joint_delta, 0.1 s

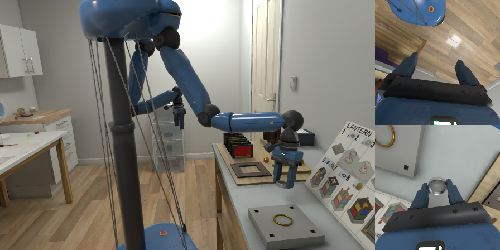R joints 52 25 72 -7 -100 -65, 362 -623 78, -13 -3 -99, -21 98 0, 45. L joints 9 -25 134 0 -109 -9, 271 244 110, 0 0 -100, 0 100 0, 94. Torso joints 795. Base. Camera -248 -1283 512, 34 91 -24, 93 -36 -5

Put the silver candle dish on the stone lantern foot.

R563519473520513526495 B500500500
